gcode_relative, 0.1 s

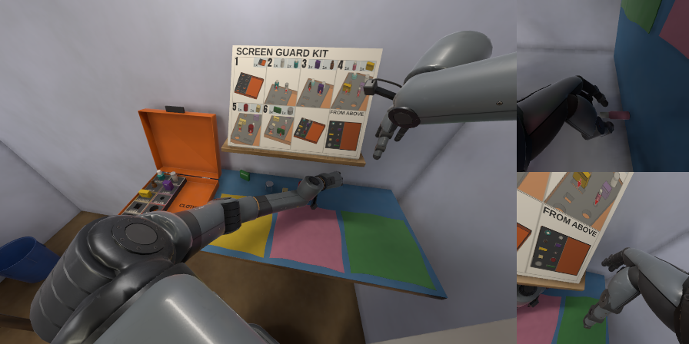R 629 4 377, 0 0 -100, 100 0 0, 96, tips 17 -13 122, 29 106 123, 6 107 125, -18 107 121. L 789 104 53, 76 27 -59, -51 81 -29, 19, tips 17 -22 124, 26 -71 125, 6 -44 75, -13 -40 66. Base. Head 35 42. Camera 119 48 628, 61 43 -67, 57 -82 0

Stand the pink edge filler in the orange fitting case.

T2 G91 G1 X2.1 Y0.5 Z2.1 A0.0 B0.0 C0.0 S10.9
